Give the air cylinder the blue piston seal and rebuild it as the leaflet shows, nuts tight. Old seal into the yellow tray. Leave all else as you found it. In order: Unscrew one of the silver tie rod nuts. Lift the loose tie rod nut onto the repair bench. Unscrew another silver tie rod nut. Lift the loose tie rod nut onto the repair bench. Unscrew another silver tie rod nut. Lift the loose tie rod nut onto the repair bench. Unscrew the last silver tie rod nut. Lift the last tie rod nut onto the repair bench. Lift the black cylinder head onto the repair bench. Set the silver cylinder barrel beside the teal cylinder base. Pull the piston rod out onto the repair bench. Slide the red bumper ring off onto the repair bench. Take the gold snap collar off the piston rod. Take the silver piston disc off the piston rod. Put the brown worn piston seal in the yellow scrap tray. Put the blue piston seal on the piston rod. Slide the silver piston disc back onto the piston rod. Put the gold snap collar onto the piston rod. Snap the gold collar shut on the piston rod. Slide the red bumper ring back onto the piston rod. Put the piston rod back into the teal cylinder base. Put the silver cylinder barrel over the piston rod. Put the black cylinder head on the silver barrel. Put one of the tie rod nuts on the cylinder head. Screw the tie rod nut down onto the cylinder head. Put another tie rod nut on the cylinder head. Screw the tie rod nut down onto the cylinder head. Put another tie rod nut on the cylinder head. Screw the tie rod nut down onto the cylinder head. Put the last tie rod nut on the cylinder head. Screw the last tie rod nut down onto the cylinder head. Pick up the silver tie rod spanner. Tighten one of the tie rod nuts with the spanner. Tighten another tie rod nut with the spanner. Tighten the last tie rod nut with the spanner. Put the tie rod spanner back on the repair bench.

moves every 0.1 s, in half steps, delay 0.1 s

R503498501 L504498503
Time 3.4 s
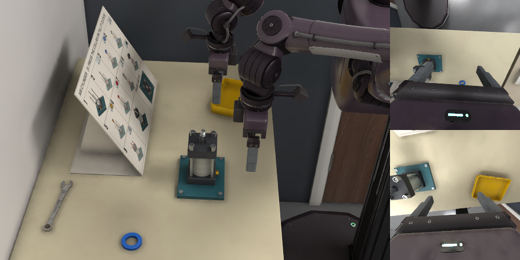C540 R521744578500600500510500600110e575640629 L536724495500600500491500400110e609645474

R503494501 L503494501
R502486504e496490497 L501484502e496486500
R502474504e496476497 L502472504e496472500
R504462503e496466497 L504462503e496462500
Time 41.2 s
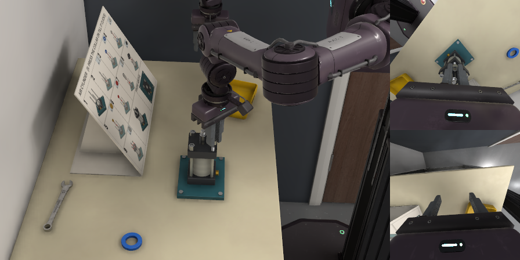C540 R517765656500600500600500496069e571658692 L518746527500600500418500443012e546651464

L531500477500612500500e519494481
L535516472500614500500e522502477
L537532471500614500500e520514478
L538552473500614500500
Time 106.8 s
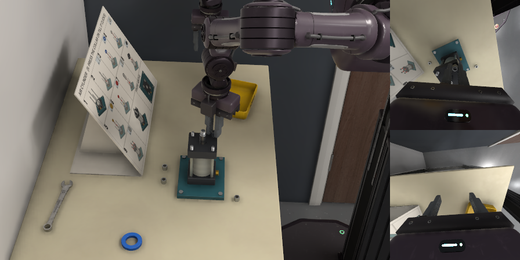C540 R517765656500600500600500496069e571658692 L517752541500600500585501448012e537640483

hold
hold
L501500497500450500500
L501500497500400500500
L503500496500384500500
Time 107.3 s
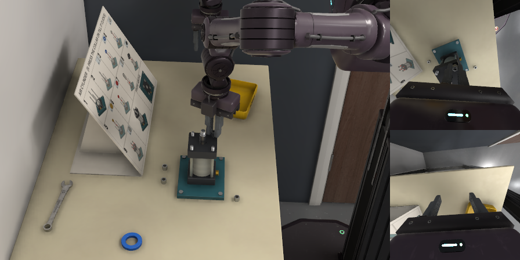C540 R517765657500600500600500496069e571658692 L517752541500600500592500462012e537641482

L503500496500382500500
L503500496500384500500
L503500496500384500500
L503500496500382500500e500522491
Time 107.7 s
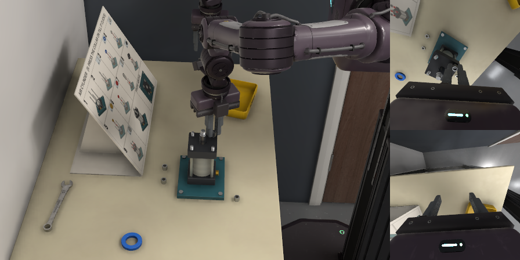C540 R517765657500600500600500496069e571658692 L517752541500600500588500548012e537647479

L504500498500382500500
L504500498500384500500
L504500498502384499500e502518495
L504500498500382500500
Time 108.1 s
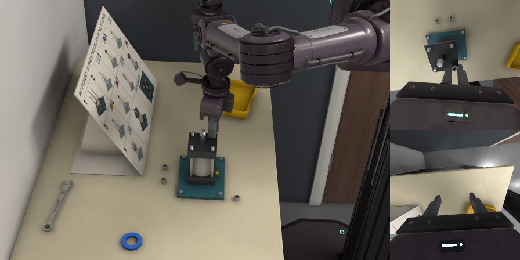C540 R517765656500600500600500496069e571658692 L517752541500600500517500599012e537653477

L504500498500382500500
L504500498500384500500
L504500498500384500500e498502501
L504500498500384500500e497492504
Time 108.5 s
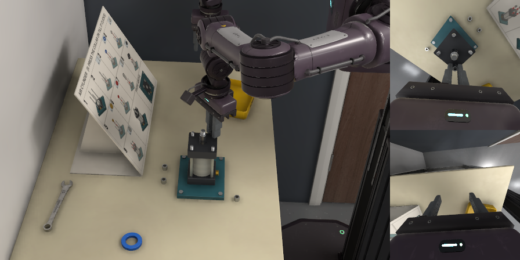C540 R517765656500600500600500496069e571658692 L517752541500600500433500575012e538657475

L504500498500382500500
L502500499500382500500e498500501
L502500499501384502500e498492501
L502500499501384502500
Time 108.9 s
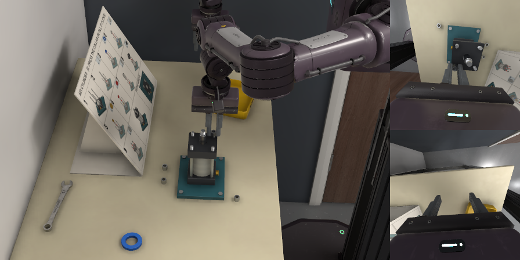C540 R517765656500600500600500496069e571658692 L517752541500600500400500494012e538656476

L502500499502382499500e499498503
L502500499502382499500
L502500499500392500510e499504498
L502500499500434500508
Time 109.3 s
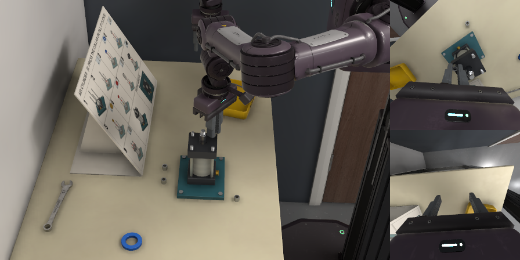C540 R517765656500600500600500496069e571658692 L518752541500600500442500418012e538656475

L502500499500478500500
hold
hold
hold
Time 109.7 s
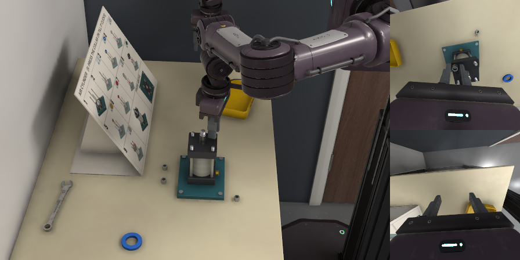C540 R517765656500600500600500496069e571657692 L518752541500600500469500405021e538657476

L504498498501508502500
L503498496501548502500
L501498497500592500500
L502498499500610500500e496480509
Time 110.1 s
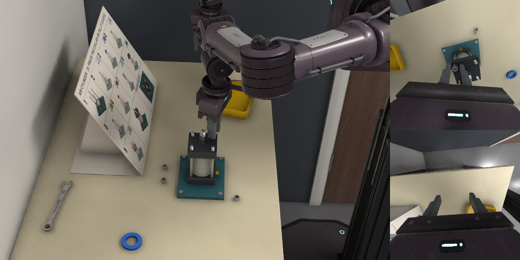C540 R517765656500600500600500496069e571657692 L518752541499600500454500411020e538656475

L502498499500612500500
L502498499500614500500
L502500499500614500500e497480511
L502498499499614503500
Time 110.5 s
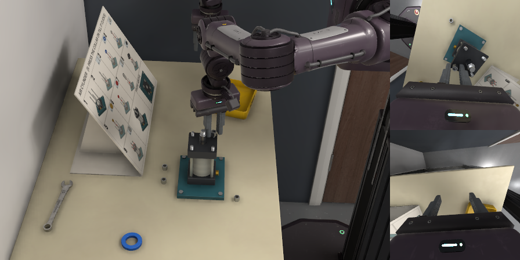C540 R517765656500600500600500496069e571657692 L517752541500600500403500477020e537652476

L504498498500614500500
L504498498500612500500e498476513
L501500497501612502500
L502500499500614500500
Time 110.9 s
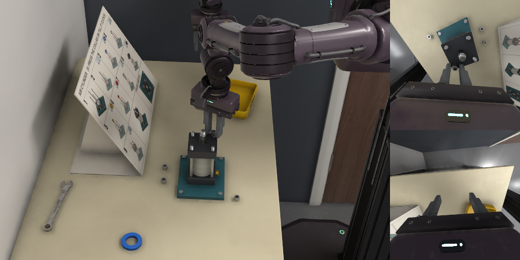C540 R517765656500600500600500496069e571658692 L517752541500600500419500559020e537647479

L504498498500614500500
L501498497501614502500e499476514
L504500498500614500500
L504498498500614500500e498490510
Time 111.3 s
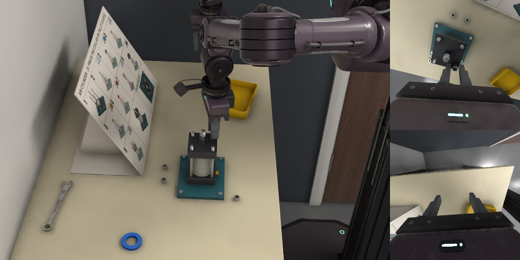C540 R517765656500600500600500496069e571658692 L517752541500600500494500600020e537642481

L502498499501612502500
L501498497501612502500e499498503
L501500497500614500500e498502501
L502500499500614500500e498506501
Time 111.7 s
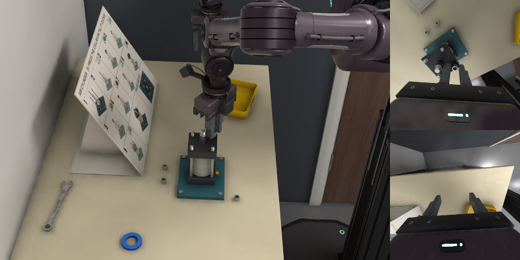C540 R517765656500600500600500496069e571658692 L517752541500600500572500569020e537640482

L504500498500614500500e498506501
L504498498500614500500
L503498496500614500500e498504501
L502498499500614500500
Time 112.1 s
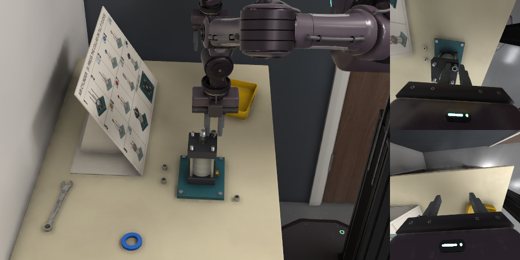C540 R517765656500600500600500496069e571658692 L518752541500600500599500489020e537640483

L502500499500604500500
L502500499501564502500
L503498496501522502500
L503498496500504500500
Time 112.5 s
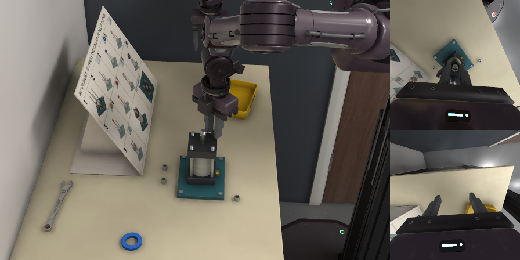C540 R517765656500600500600500496069e571658692 L517752541500600500568500427020e537639484

hold
L502500499500498500480
hold
L502498499500500500500
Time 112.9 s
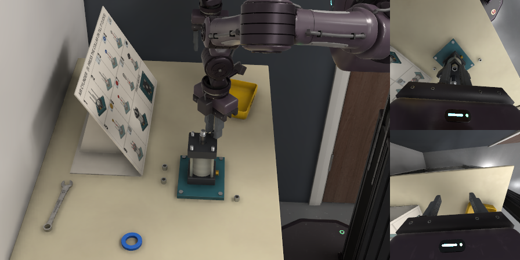C540 R517765656500600500600500496069e571658692 L517752541500600500567500426020e537639483

hold
hold
hold
L502500499500492500500
